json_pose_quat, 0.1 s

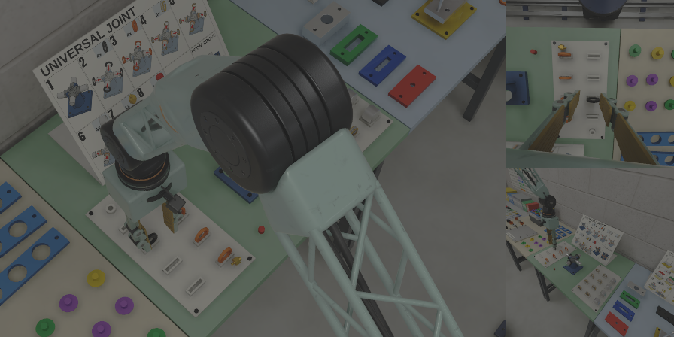R 818 -100 87, -1 -1 -100, 12 99 -1, 53. Base. Camera 293 255 1359, 33 -40 -86, -74 -68 3
{"arm": {"position": [0.818, -0.100, 0.087], "rotation": [0.006, -0.061, -0.998, 0.004], "gripper": 0.053}, "base": [0.000, 0.000, 0.000]}

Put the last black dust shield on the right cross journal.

{"arm": {"position": [0.825, -0.091, 0.079], "rotation": [-0.002, -0.005, -1.000, 0.000]}}
